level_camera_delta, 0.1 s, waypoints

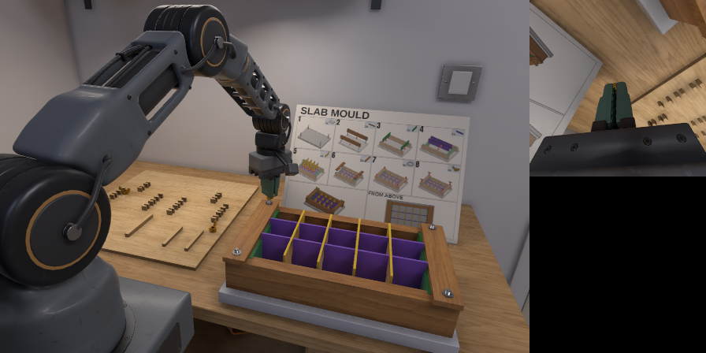R 17 387 820, -1 100 1, -79 0 -61, 3. Base. Camera 463, 0 39 92, 100 -1 0

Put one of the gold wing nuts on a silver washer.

R565483457500501500497 B500500500
